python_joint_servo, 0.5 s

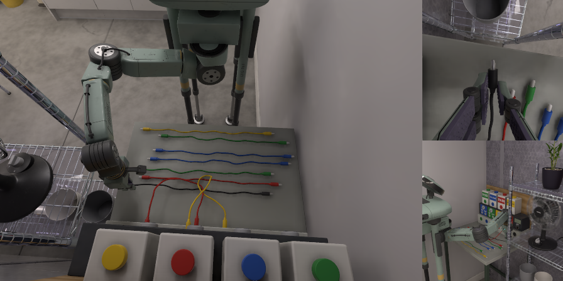R joints 80 105 -83 99 101 -95 102, 672 -256 56, 1 -8 -100, -99 -15 0, 12. Torso joints 572. Base. Camera 865 54 802, -45 -4 -89, -6 100 -2
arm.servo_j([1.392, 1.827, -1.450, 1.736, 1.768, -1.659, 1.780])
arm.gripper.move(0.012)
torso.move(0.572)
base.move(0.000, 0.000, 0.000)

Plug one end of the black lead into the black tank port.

arm.servo_j([1.369, 1.838, -1.347, 1.697, 1.795, -1.727, 1.287])
arm.gripper.move(0.000)
